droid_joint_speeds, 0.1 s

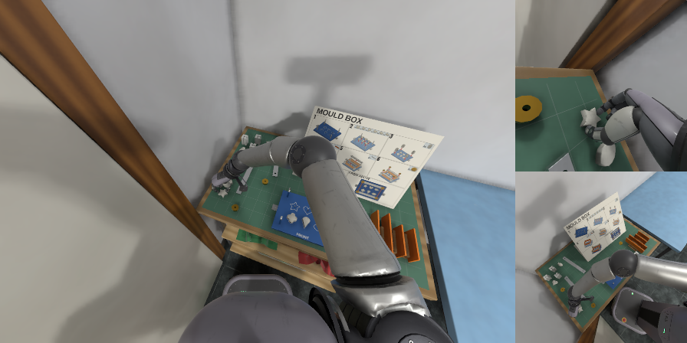R joints 100 -7 34 68 9 -29 -90, 478 147 796, -1 0 -100, -9 100 0, 14, tips 12 20 104, 13 58 105, 6 36 62, -8 33 55. Torso joints 767. Base. Head 0 54. Camera 124 -1 1430, 58 0 -81, 0 -100 0

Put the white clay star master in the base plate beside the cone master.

[0.00, 0.00, 0.00, 0.00, 0.00, 0.00, 0.00, 0.88, 0.000, 0.015, 0.000, 0.000, -0.019, 0.000, 0.000, 0.000, 0.000, 0.000, 0.000, 0.000, 0.000, 0.000, 0.000, 0.00, 0.00, 0.00]
